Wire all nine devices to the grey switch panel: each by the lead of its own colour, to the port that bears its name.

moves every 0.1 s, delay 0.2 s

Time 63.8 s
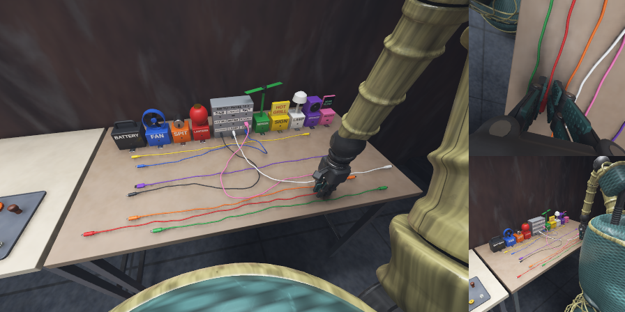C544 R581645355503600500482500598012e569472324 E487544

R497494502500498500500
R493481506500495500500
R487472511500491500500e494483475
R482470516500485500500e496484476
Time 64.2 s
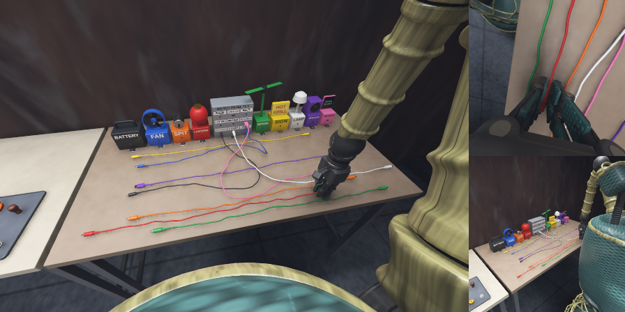C545 R581644355503600500481500598011e568471323 E487544

R479473519500482500500
R478475521500481500500
R476476522500481501500
R475477521500481501500
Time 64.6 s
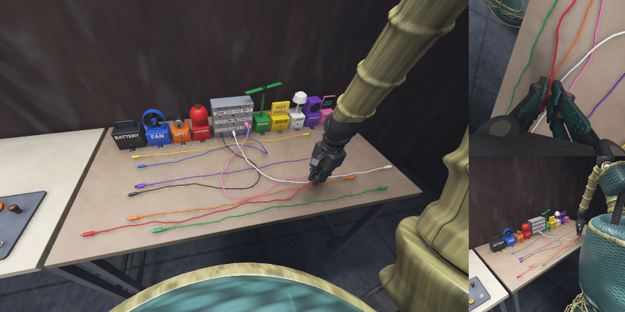C544 R574632362503600501462500592011e564465314 E487544

R474480521500481500500
R472483521500481500500
R469485520500481501500
R468487519500481501500
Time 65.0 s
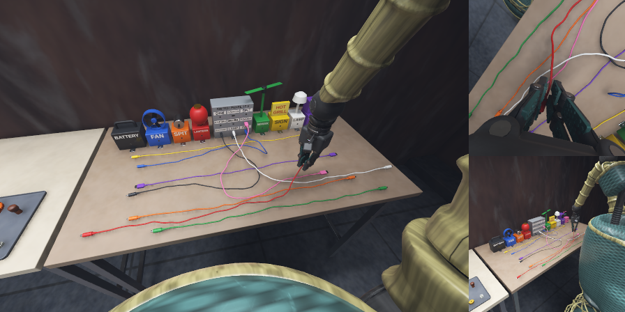C544 R563622371503600502437500577011e563462308 E487544

R467490518501481501500
R465494517500481500500
R464496516500481500500e500506511
R463497515500481501500
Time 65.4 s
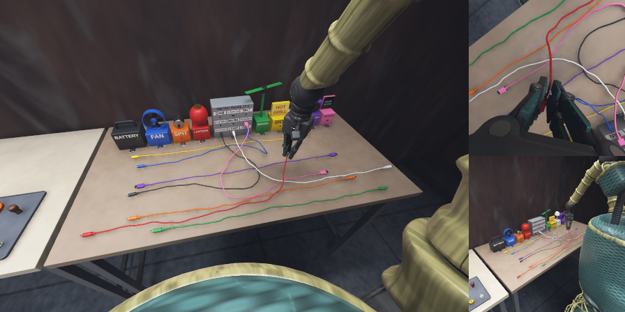C544 R549617380502600503417500556011e563462309 E487544

R463499514500481501500
R463501513500481501500
R462502513501481501500
R462503513501481501500
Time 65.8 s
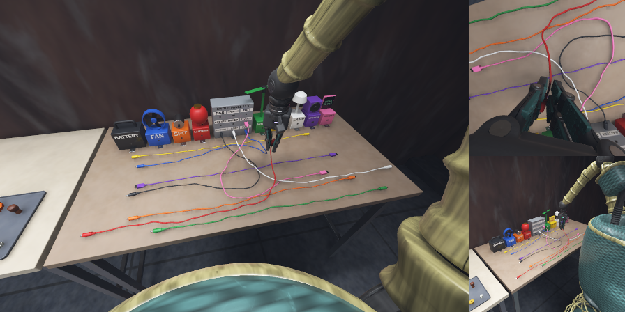C544 R534615387501600503405501530011e561465314 E487544

R463504512500482500500
R463505513500482500500
R462506516500483501500e493515522
R461508518500487501500e489517525
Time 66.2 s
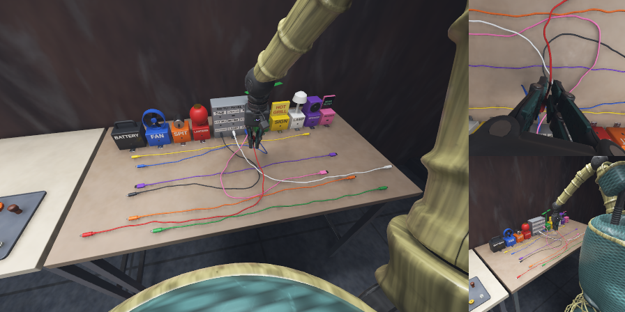C544 R517617392500600503400500502011e557469322 E487544

R461511522500492500500e481519526
R461515527501496500500
R468517529
R480517527
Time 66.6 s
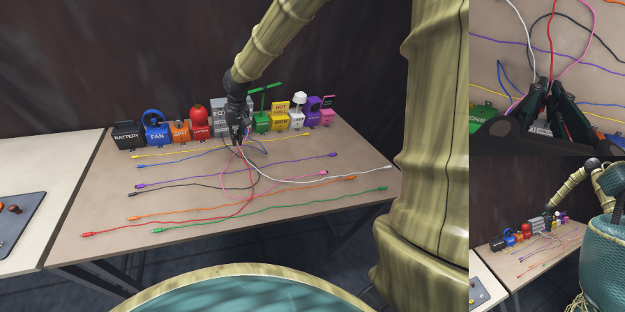C544 R501620401500600503402500482011e551477332 E487544

R491513519
R497506509
hold
hold
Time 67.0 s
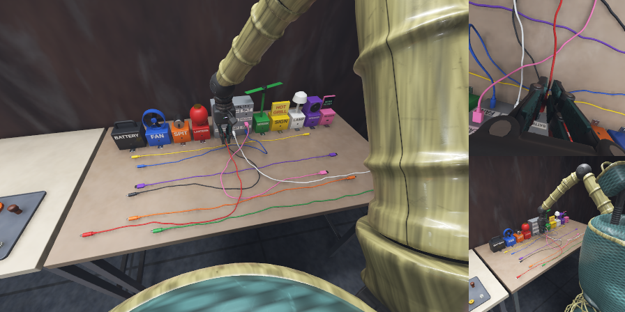C545 R491627412500600503402500480011e543486342 E487544

hold
R495500516
R491499530
R491501530
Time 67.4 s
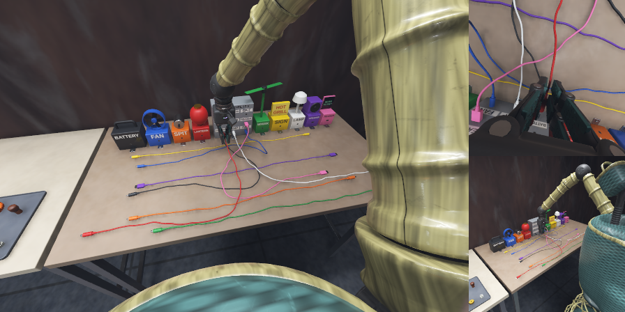C544 R491627412500600504402500481011e543486342 E487544

R494501522
R497499514
R498498509
R499500507
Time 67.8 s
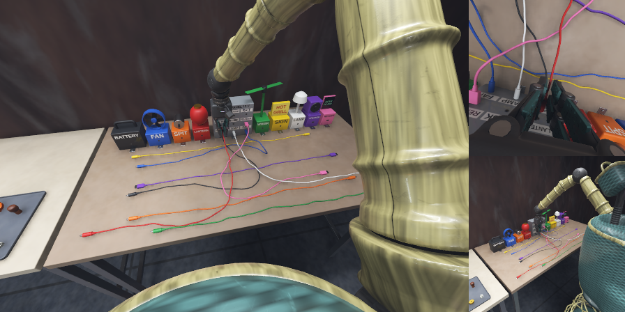C545 R488628424500600503402500481011e541492348 E487544

R499500508
R498500510
R498501512
R498501511
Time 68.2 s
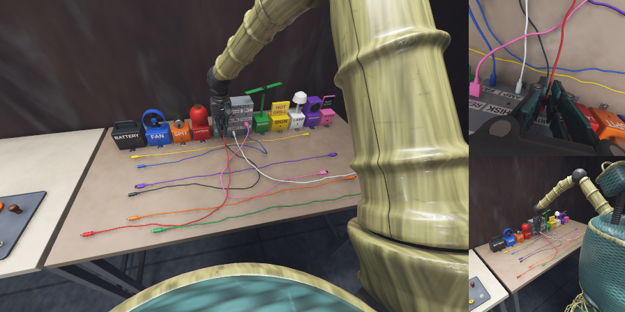C544 R487627427500600503402500481011e540494350 E487544

hold
hold
R500499502
R500499499e505496497
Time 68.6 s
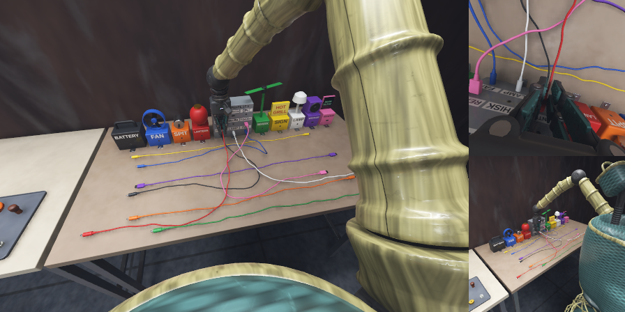C544 R487627429500600502402500481011e540495351 E487544

R500499498e505497498
R500499498e502499499
Re501499499
hold
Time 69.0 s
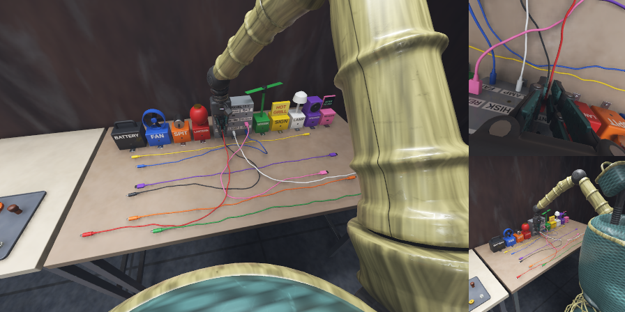C545 R487627428500600503402500481011e541495350 E487544

R500499499
hold
hold
hold
R500499500
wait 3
R500499499500500500535
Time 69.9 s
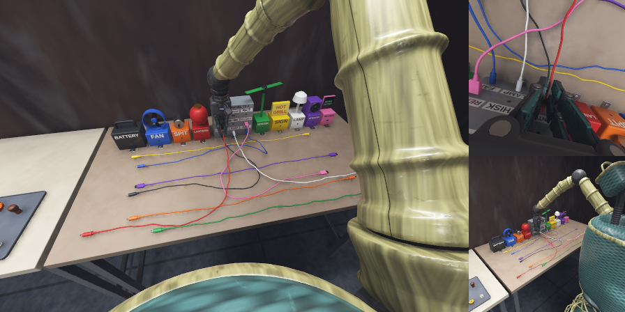C545 R487627428500600503402500481011e541495350 E487544

hold
hold
hold
hold
R501494495
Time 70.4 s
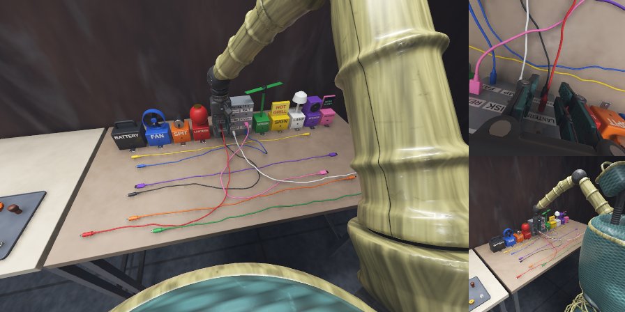C544 R487627428500600503402500481046e541495350 E487544

R502485487
R504479477500497500500
R506481467500492500500
R505487461500487500500
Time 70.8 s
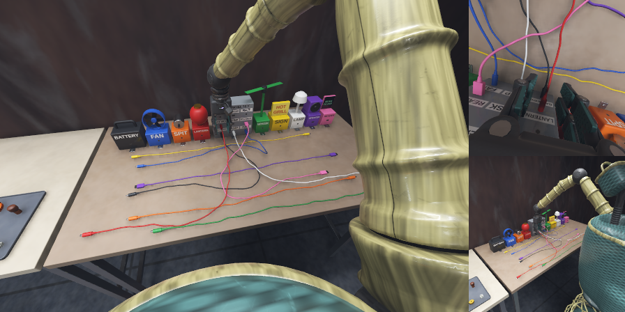C545 R487624425500600503402500481046e542492347 E487544

R502493457500484500500
R496497456499482500500e515486486
R491500457499481500500e512491490
R487503459499481500500e505493492
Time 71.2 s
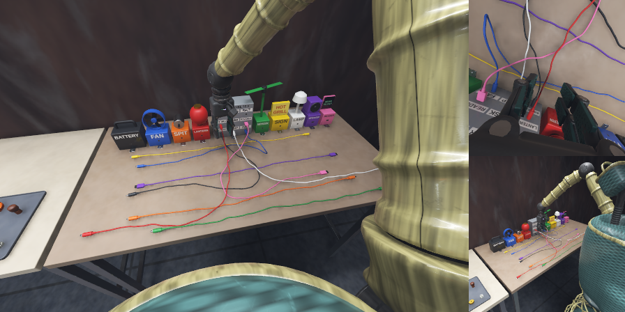C544 R489618409499600504407500464046e548482338 E487544

R483505460499482500500e499495493
R480506460500482500500e496496495
R479507461500481500500
R480507462499481500500
